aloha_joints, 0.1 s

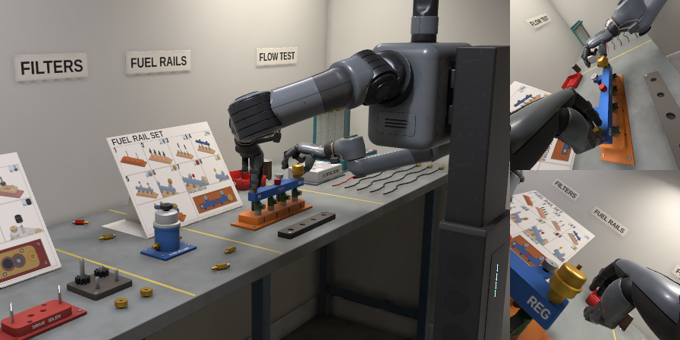R joints -2 48 -39 111 -46 -29 88, 547 -159 112, 60 13 -79, 77 16 61, 28, tips 17 24 123, 26 69 125, 6 69 124, -13 40 66. L joints 36 71 -56 128 64 -45 5, 482 117 128, 0 0 -100, -51 86 0, 11, tips 17 -32 124, 25 -58 124, 6 -62 124, -13 -41 59. Torso joints 754. Base. Camera -581 1487 544, 60 -77 -21, -79 -61 0
[0.636, 1.240, -0.982, 2.228, 1.124, -0.780, 0.080, 0.12, 0.017, -0.032, 0.124, 0.025, -0.058, 0.124, 0.006, -0.062, 0.124, -0.013, -0.041, 0.059, -0.039, 0.833, -0.674, 1.944, -0.809, -0.510, 1.537, 0.30, 0.017, 0.024, 0.123, 0.026, 0.069, 0.125, 0.006, 0.069, 0.124, -0.013, 0.040, 0.066, 0.754, 0.000, 0.000, 0.000]

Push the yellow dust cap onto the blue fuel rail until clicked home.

[0.636, 1.240, -0.983, 2.228, 1.124, -0.781, 0.081, 0.26, 0.017, -0.024, 0.123, 0.026, -0.067, 0.124, 0.006, -0.068, 0.124, -0.013, -0.040, 0.063, -0.039, 0.833, -0.674, 1.944, -0.809, -0.510, 1.537, 0.30, 0.017, 0.024, 0.123, 0.026, 0.069, 0.124, 0.006, 0.069, 0.124, -0.013, 0.040, 0.066, 0.754, 0.000, 0.000, 0.000]
